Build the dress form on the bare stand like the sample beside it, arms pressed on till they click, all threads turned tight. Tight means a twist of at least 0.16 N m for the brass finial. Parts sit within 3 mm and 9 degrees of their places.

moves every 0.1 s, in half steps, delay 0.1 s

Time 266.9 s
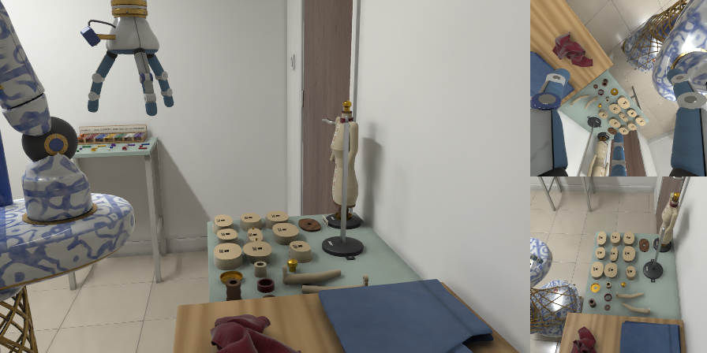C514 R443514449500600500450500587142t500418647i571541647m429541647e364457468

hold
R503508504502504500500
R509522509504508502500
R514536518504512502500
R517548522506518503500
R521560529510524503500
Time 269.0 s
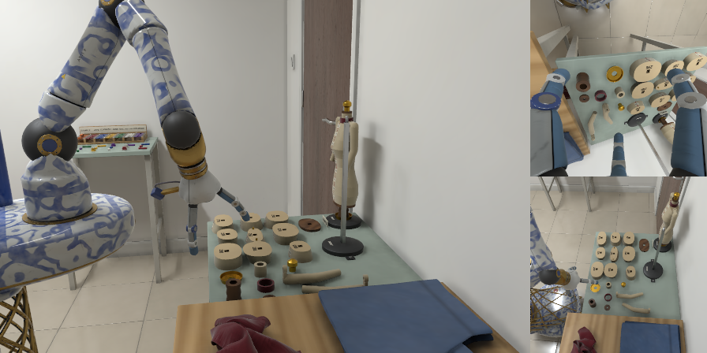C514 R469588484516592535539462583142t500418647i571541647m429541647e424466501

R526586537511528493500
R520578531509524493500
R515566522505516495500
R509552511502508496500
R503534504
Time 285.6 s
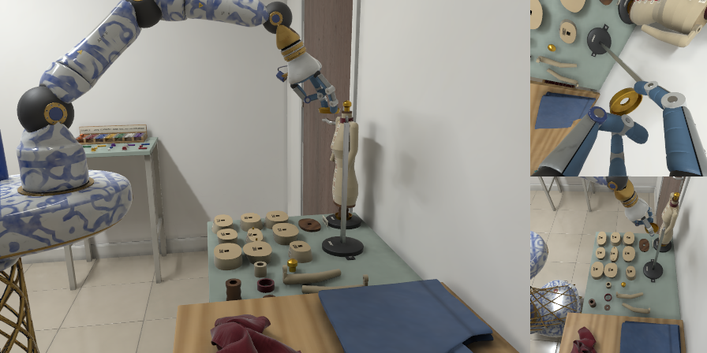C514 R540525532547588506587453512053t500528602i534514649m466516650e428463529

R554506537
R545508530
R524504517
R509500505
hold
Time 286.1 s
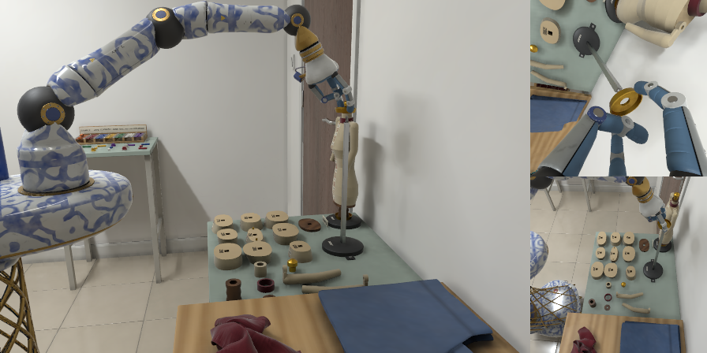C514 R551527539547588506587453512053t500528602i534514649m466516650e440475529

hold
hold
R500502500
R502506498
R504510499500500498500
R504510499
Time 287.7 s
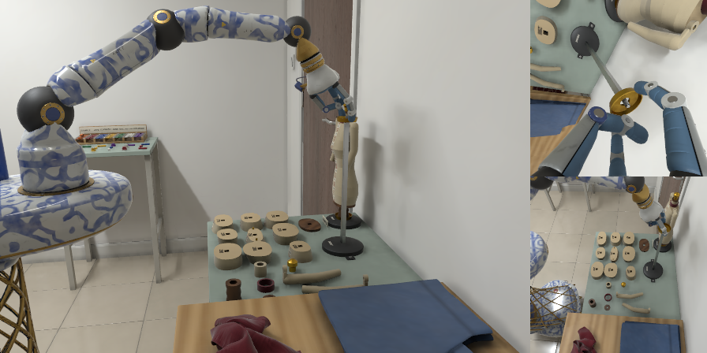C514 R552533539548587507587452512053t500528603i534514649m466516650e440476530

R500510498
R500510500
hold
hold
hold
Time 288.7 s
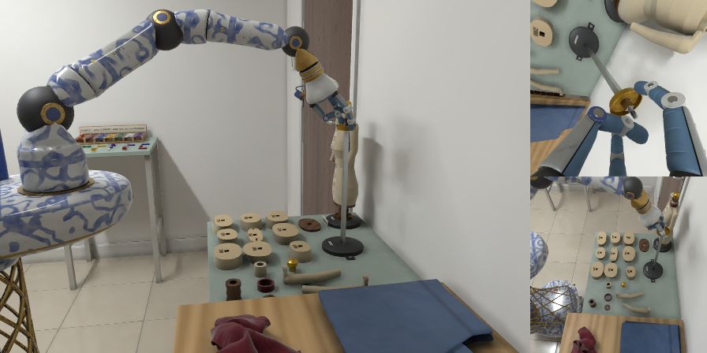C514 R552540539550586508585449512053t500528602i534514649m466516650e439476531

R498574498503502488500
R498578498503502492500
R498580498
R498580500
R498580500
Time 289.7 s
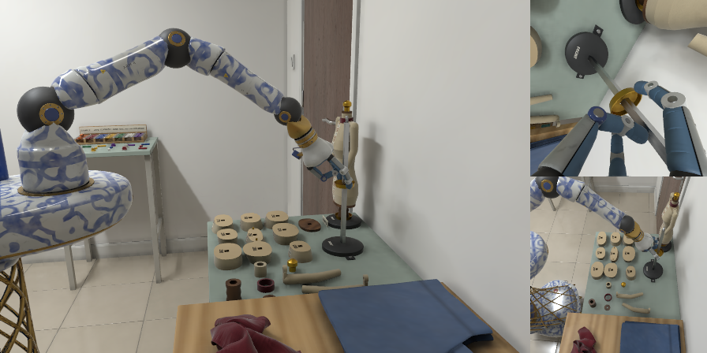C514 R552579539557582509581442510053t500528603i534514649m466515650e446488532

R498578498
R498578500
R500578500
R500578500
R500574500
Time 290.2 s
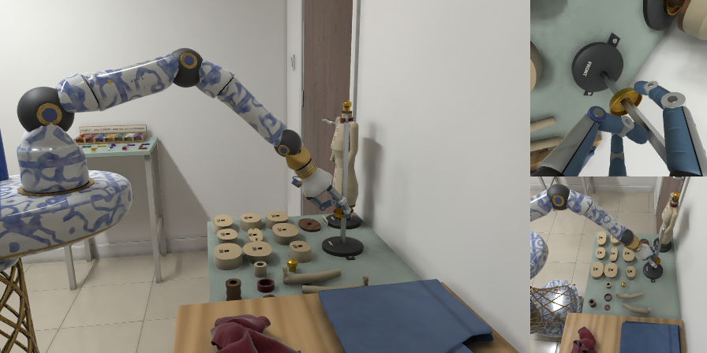C514 R552602539557582509581442510053t500528602i534514649m466515650e452500530

R500566500
R500552500
R500540500
R500530500
R500522500
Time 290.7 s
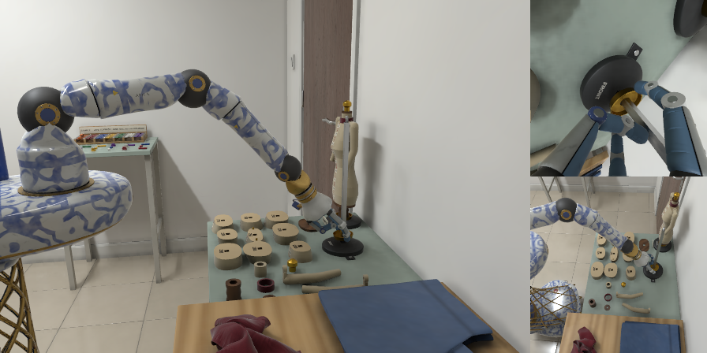C514 R552619539557582509581442510053t500528602i534514649m466515650e456512527

R500512500
hold
hold
hold
Ri513507500m487508500
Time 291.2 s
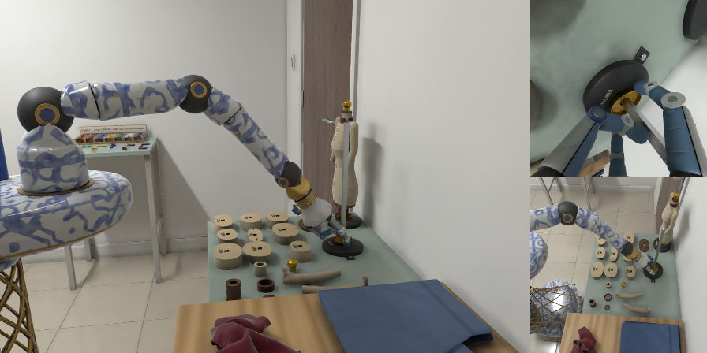C514 R552622539557582510581442510053t500528602i534514649m466515650e456515526

Ri516510500m483510500
Ri517510499m483510499
Ri506506498m494505498
Ri497502498m504500498
Ri493500498m507499498
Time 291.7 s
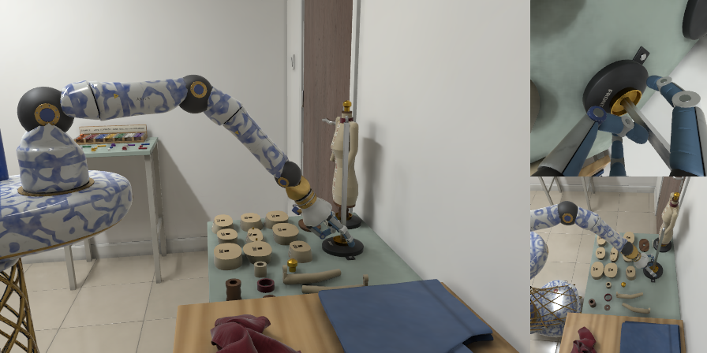C514 R552622539557582510581442510076t500528603i549524649m451525649e456515526

hold
Rm503500499
hold
hold
R484486496
R465476492
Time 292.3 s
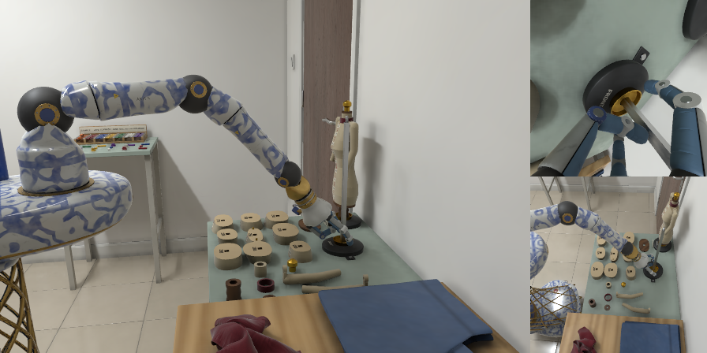C514 R551622539557582509581442510068t500528602i543524647m458524647e456515526

R443474487
R426478481500500502500e518428407
R417476467500500504500e510432404
R416476449499500508500e501438409
R422478434499498510500e494444419
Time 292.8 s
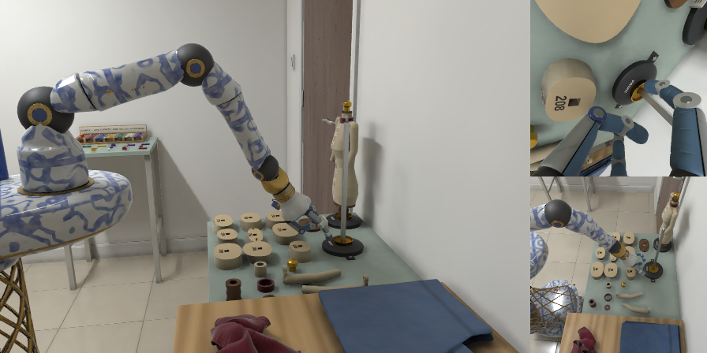C514 R534615533556582509582443510068t500528602i543524647m458524647e460497508

R427480422499498512500e487446428
R430482417499500512500e482450433
R430482413498500514500e478452437
R432482413496500514500e475454440
R432482413496500514500
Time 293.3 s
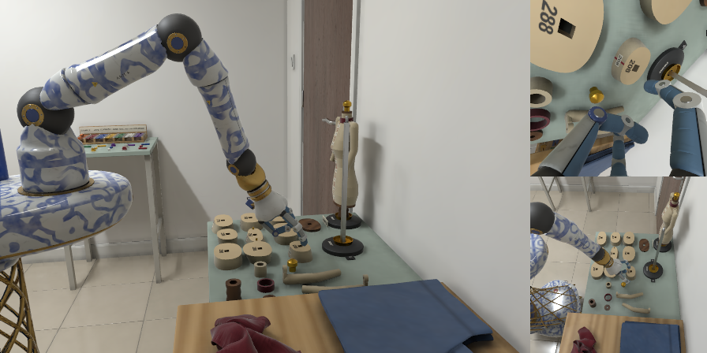C514 R515610512548587508586451511068t500528602i543524647m458524647e456483487

R432482415497500512500
R432482413499502512500
R430484413498502514500
R432484413496500514500
R432482415496500514500
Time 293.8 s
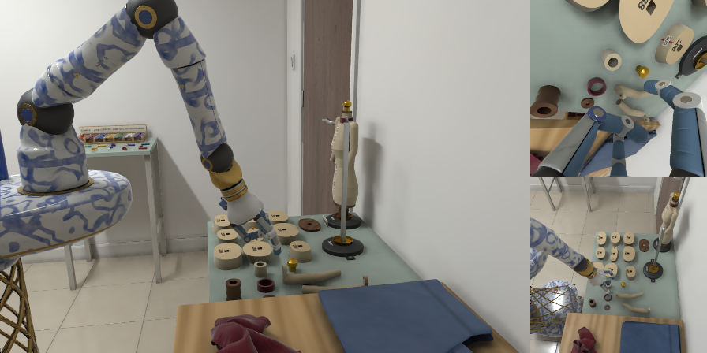C514 R499605492541591506590459512068t500528602i543524647m458524647e448472472

R434484417497502512500
R441494426499500510500
R451506437499500510500
R471524460
R488534484
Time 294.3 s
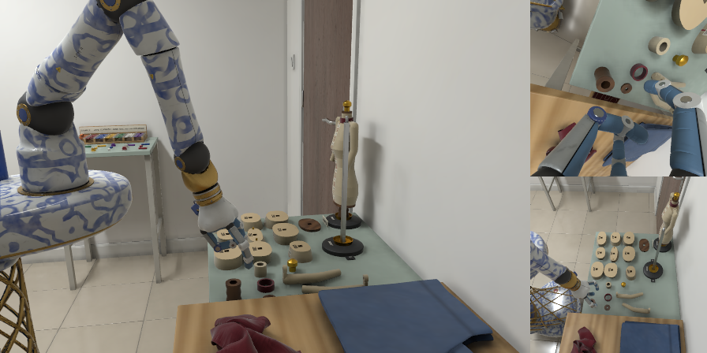C514 R481603471531595505594468513068t500528602i543524647m458524647e438466460

R497526496
R500510500
hold
hold
Rt500496511i491496500m509494500
Rt500483528i488494499m511494499
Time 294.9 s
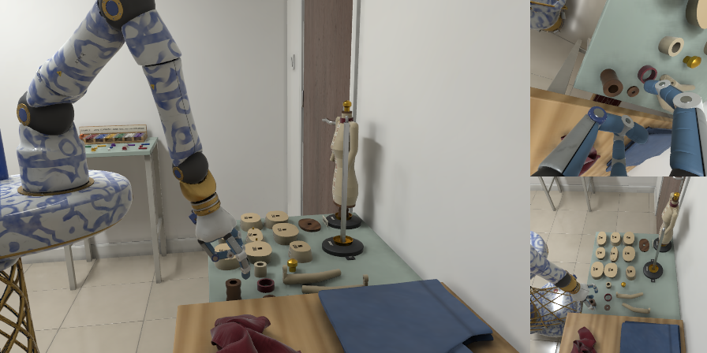C514 R481608470531595504594469513068t500528602i543524647m458524647e440470457

Rt500480529i490495500
Rt500480520
Rt500481511m502499500
Rt500486505i499499500
Rt500487503
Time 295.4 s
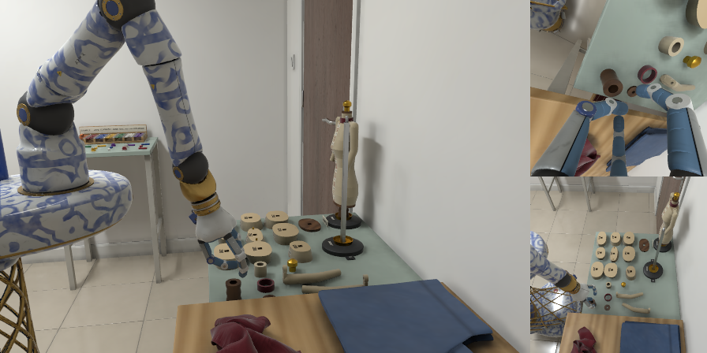C514 R481608470531595504594469513035t500503635i532518647m469518646e440470457

Rt500487502
Rt500488501
Rt500484503
Rt500478507
Rt500482507
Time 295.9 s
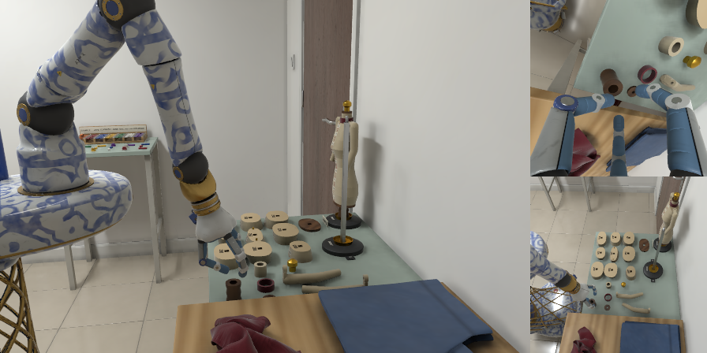C514 R481608470531595504594469513044t500482640i531518647m469518646e440470457

hold
hold
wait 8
R500502500
R498506500
R498510500
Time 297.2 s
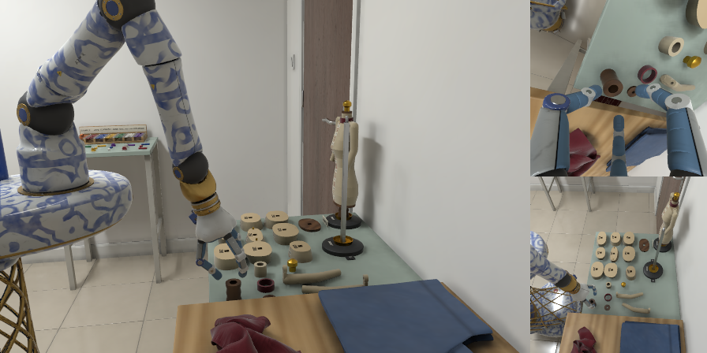C514 R481608470531595504594469513056t500464647i531518647m469518646e440470457

R498510500
R500510500
R500510500
R498510500
R498510500
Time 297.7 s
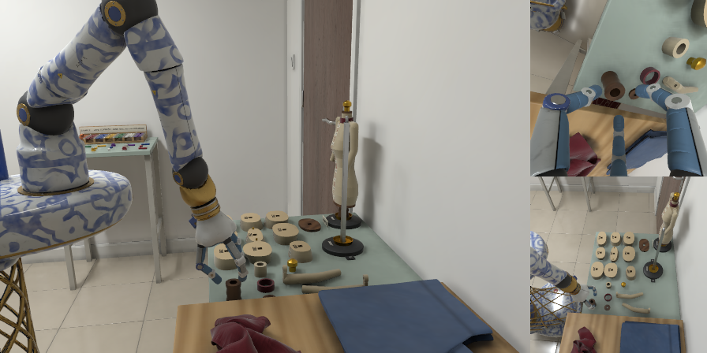C514 R481610470531595504594469513056t500464647i531518647m469518646e441473456

R500510500
R500510500
R498510502e505510495
R498510502e505510495
R500510500e504510497
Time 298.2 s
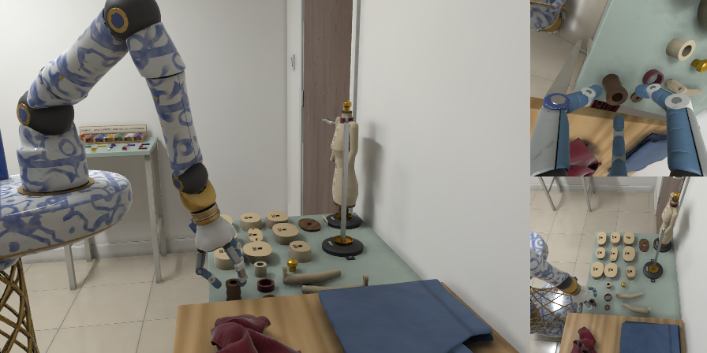C514 R480613471531595504594469513056t500464647i531518647m469518646e443475454

R500510498e503510494
R500510500e504510497
R500510500e505510495
R500510500e505512495
R500510500e504510497
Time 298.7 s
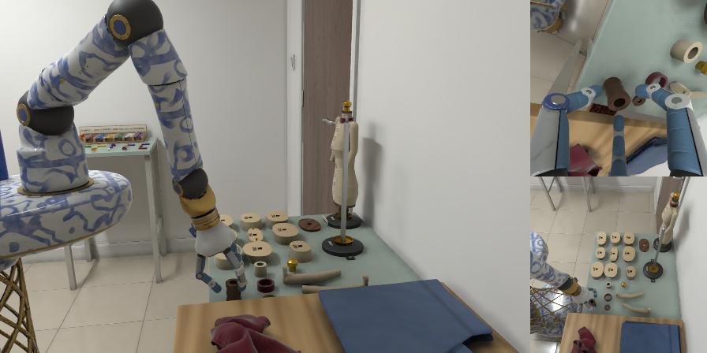C514 R480616471531595504594469513056t500464647i531518647m469518646e444478453

R500510500e504510497
R500510502e504512497
R500508500e502508496
R500504500e502504498
Re500502500
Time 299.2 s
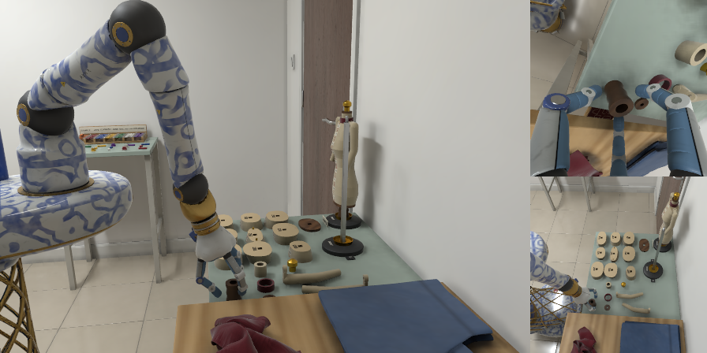C514 R480619471531595504594469513056t500464647i531518647m469518646e445481452

hold
hold
Rt500505500i495497500m504498500
hold
Rt500505500i495497500m504498500
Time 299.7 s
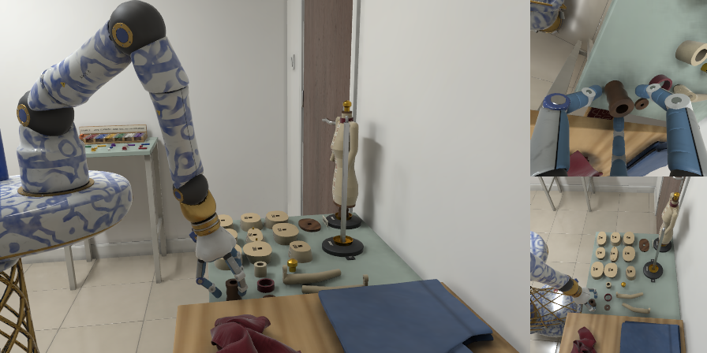C514 R480619471531595504594469513055t500465647i531518647m469518646e445481452

Rt500505500i495497500m504497500
Rt500505500i495497500
Rt500505500i495497500m504498500
Rt500505500i495497500m504498500
Rt500505500i495497500m504498500
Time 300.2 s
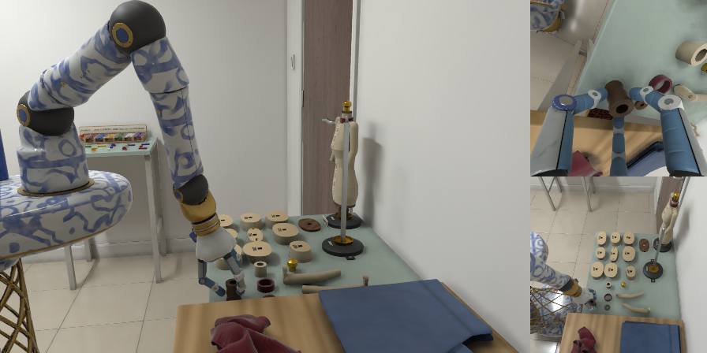C514 R480619471531595504594469513037t500474647i522513647m476514646e445481452

Rt500505500i495497500m504498500
Rt500502499i497498498m502499499
Rt500505497i493496496m506496497
Rt500508496i489493494m510494495
Rt500509496i489493494m511494495
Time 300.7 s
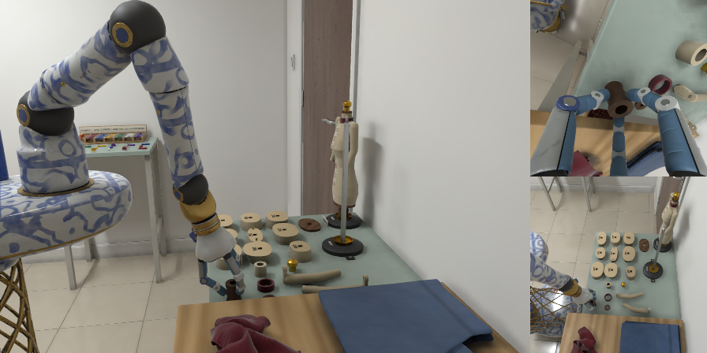C514 R480619471531595504594469513031t500477647i519511647m478513646e445481452

Ri489493495m510494496
hold
Ri490494496
hold
R500488500
R500468500
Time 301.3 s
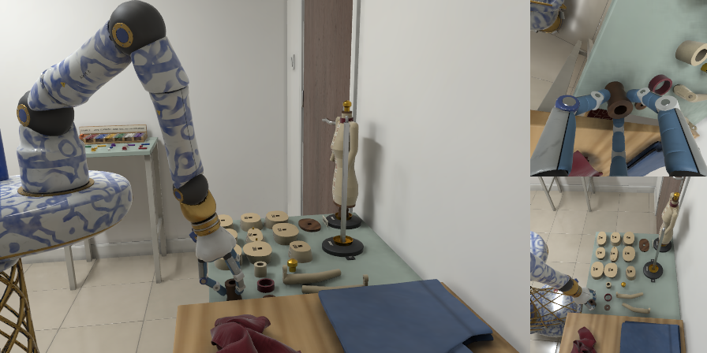C514 R480619471531595504594469513030t500478646i519511646m479512646e445481452

R500450504
R501438508
R503430525500498502500
R506428549500494502500
R507432569500492500500
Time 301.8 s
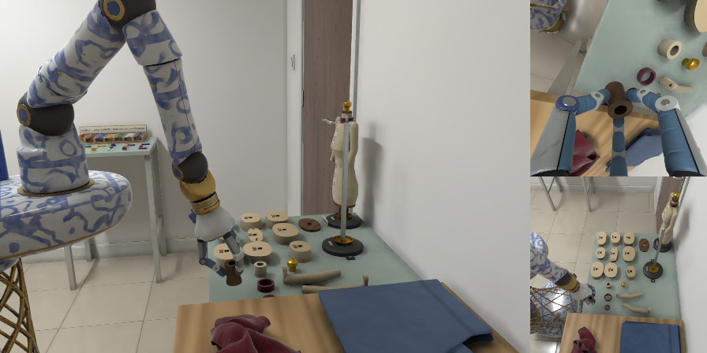C514 R480606473531595504594469513030t500478646i519511646m479512646e439468460

R510434580500492500500
R510436584500492500500
R511436586500492500500
R509436586500492502500
R511436586500492500500
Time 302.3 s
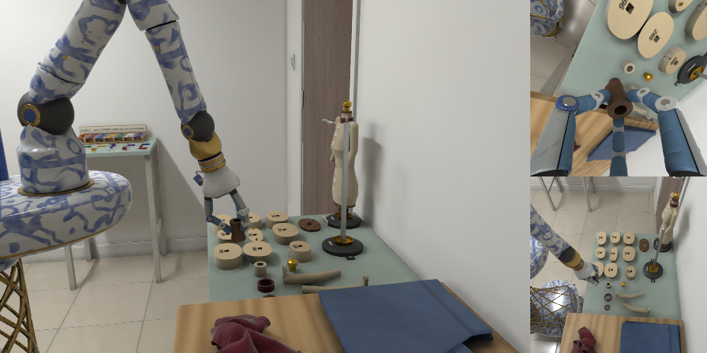C514 R483588493530595506593469520030t500478646i519511646m479512646e431454485

R511438586500492500500i490493496
R511438586500492500500
R509436586500490500500
R509436586500490500500
R510438584500492500500
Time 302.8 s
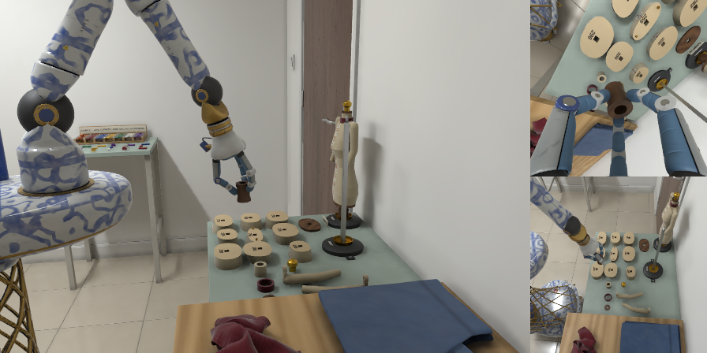C514 R486571516530595508591469527030t500477646i519511646m479512646e417447507

R510442580500492500500e465494536
R507450569500492500500e474496527
R507458557500494500500e482498518
R506466545500496500500e486500512
R506472535500496500500
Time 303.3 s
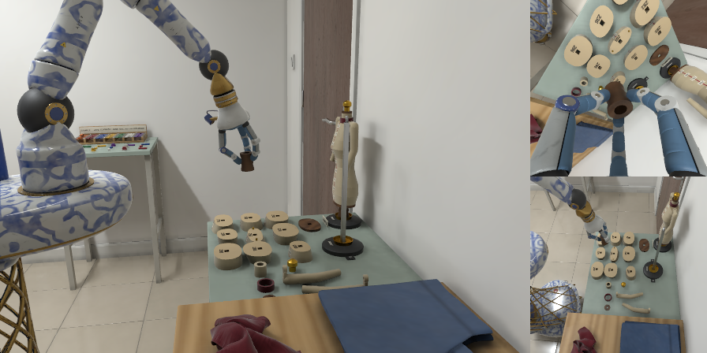C514 R488557534529595510589469533030t500477646i519511647m479512646e409445515

R503482523
hold
hold
hold
Ri491492495m510495496 B501499496
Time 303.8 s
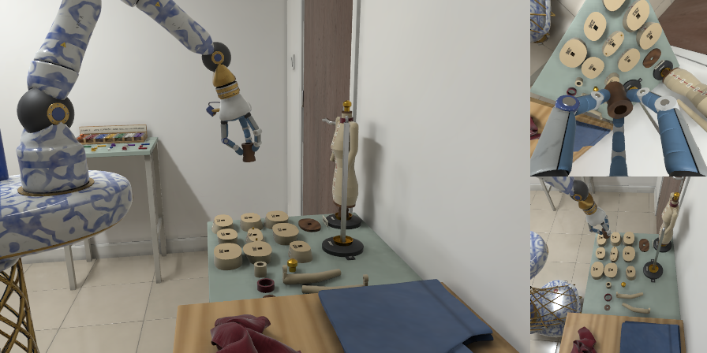C514 R489552541529595510589470534030t500477646i519511647m479512646e407445516

B504498485
B509495468
B514493453
B517490441
B518489433
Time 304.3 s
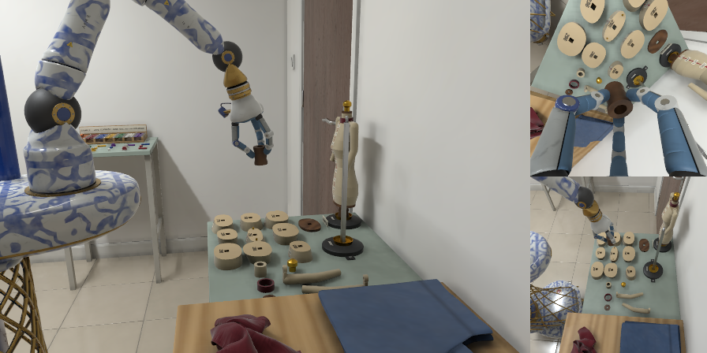C514 R499552528530595507592469525030t500477646i519510646m480512646e414445513

R500500500t500509496i490494495m508494497 B519489430
B519489432
B517490439
B514492449
B510494463
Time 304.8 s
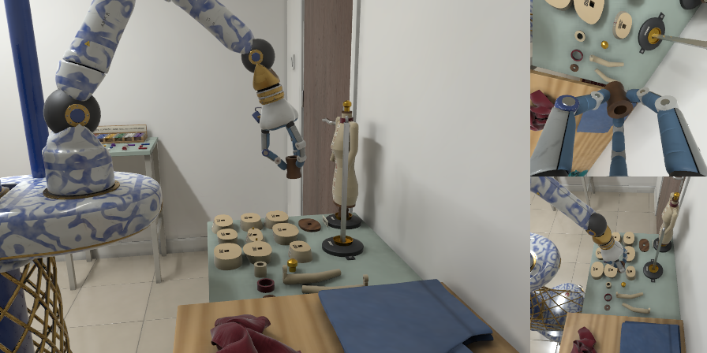C514 R518553494530595500595470502030t500477646i519510646m479512646e431445500

B506497480
hold
hold
hold
hold
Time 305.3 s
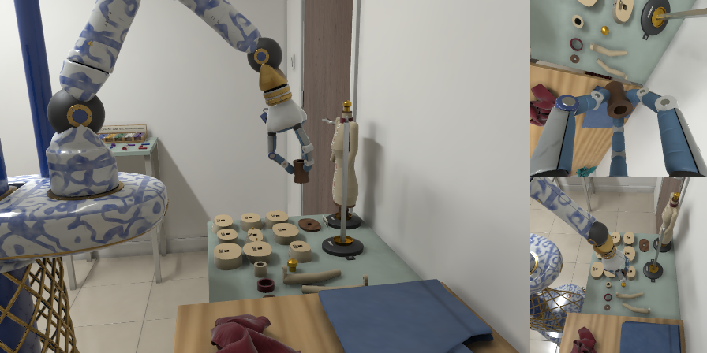C514 R520552487531595499595469497030t500477646i519510646m479512646e436445496

hold
hold
R506488513500498500500
R515476526
R521466539500496500500
R525460545500494500500
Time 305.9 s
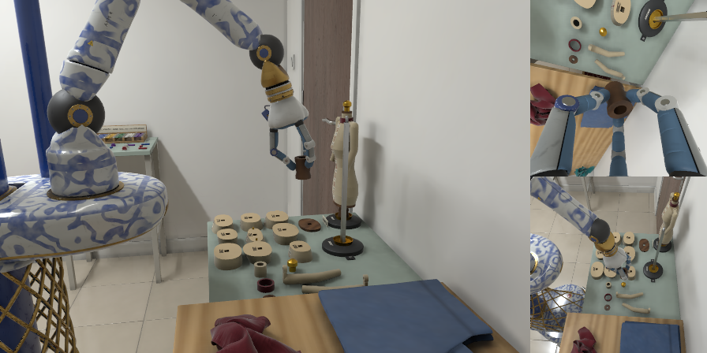C514 R522550489531595499595469498030t500477646i519510646m479512646e435445497

R531450556500494500500
R536444565500492500500
R538440569500492498500
R537438571502492498500
R539436571502492500500
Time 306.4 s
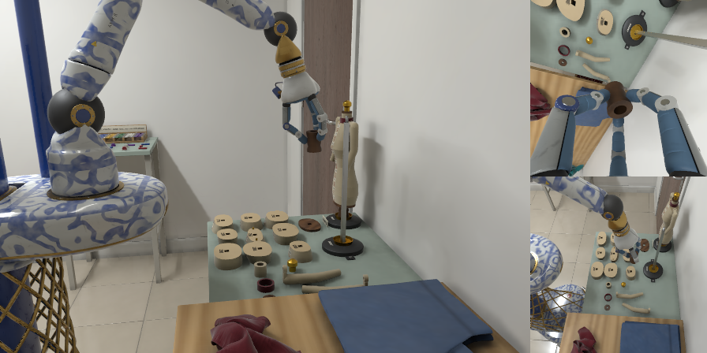C514 R530537505531595501595469504030t500477646i519510646m479512646e436446501

R541438572500492500500
R541444572500492498500
R542450570502492498500
R544464564502494500500i492493496m510495496
R547480556500496500500
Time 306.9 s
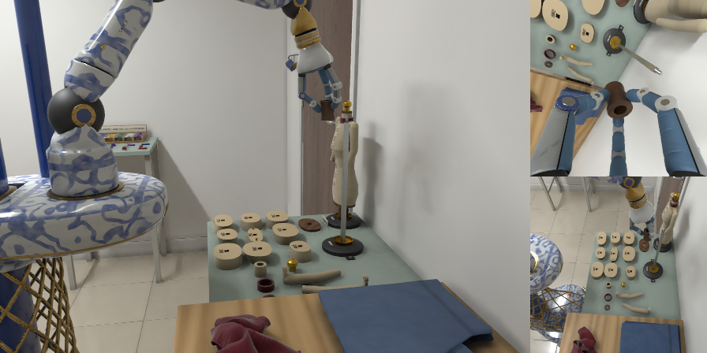C514 R541521524531595503595469511030t500477646i519510646m479512646e442452508

R548494550
R547504546
R543510540
R536508531
R520504517
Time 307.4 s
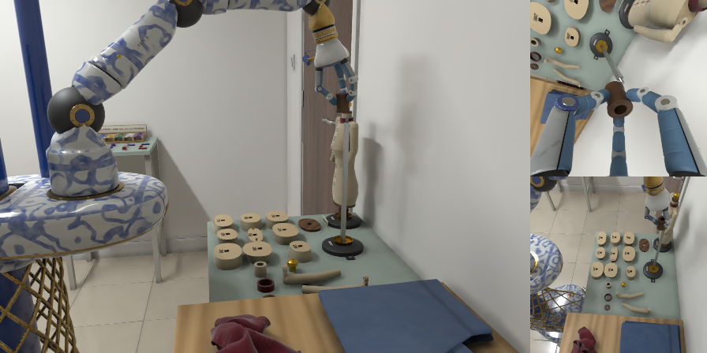C514 R553520537530595503595470513030t500477646i519510646m479512646e456465514

hold
hold
hold
hold
R502502502500500504500
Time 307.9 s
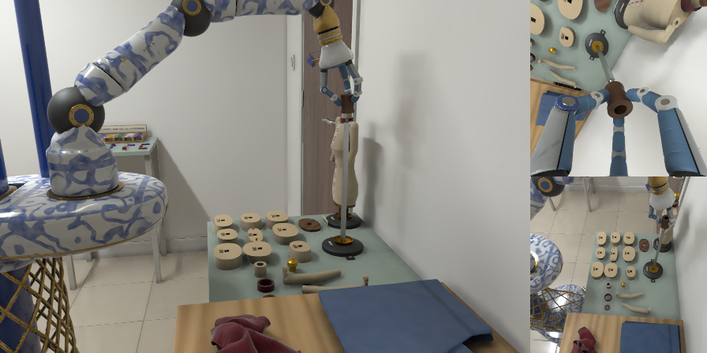C514 R556520539530595504594469512030t500477646i519510646m479512646e459469514

R504506502499500508500i490494496m508494496
R504510502499500508500
R502512500
R498512500
R498510500
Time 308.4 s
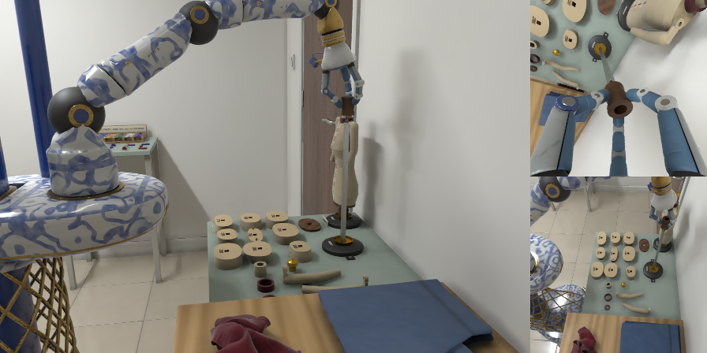C514 R557522540526596503596474513030t500477646i519510646m479512646e463474514

R500510500
R500510500
R500512500
R500510500
R500510500
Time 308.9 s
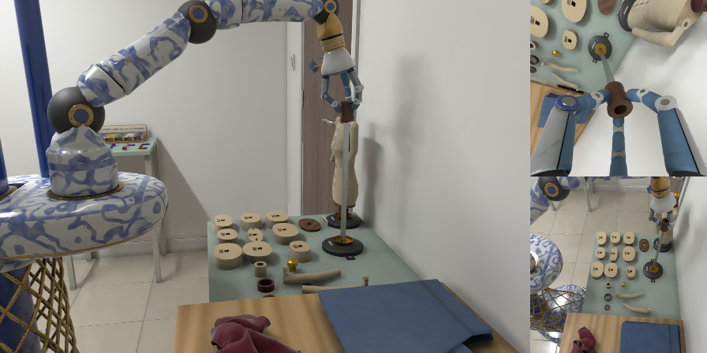C514 R556525540526596503596474513030t500477646i519510646m479512646e462473515

R500510500
R500510500
R500510500
R500512498
R500512498
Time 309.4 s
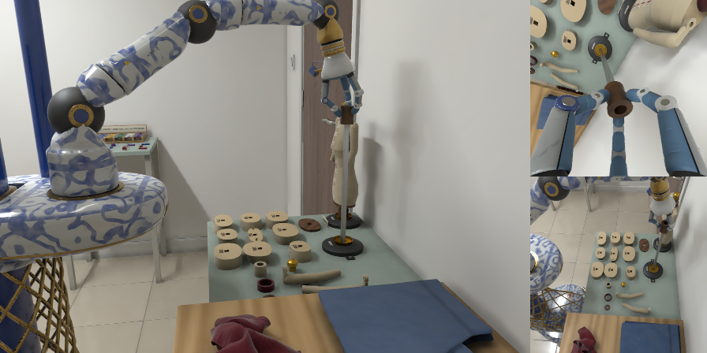C514 R556528540526596503596474513030t500477646i519510646m479512646e462473515

R500510500
R500510500
R500512500
R500510498
R500506498
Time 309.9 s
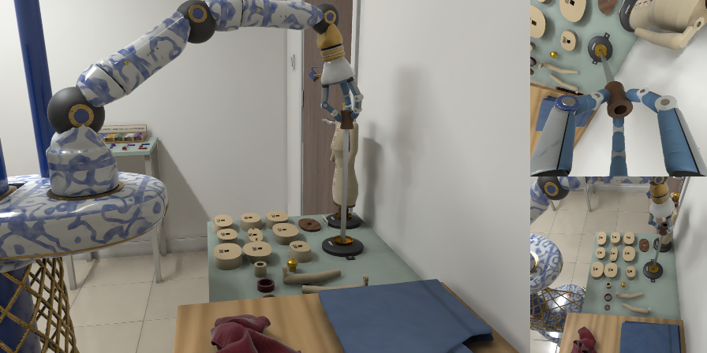C514 R556531540526596503596474513030t500477646i519510646m479512646e461473515

hold
hold
R500520500501500494500
R498542500501500488500
R498560500502500480500e463472520
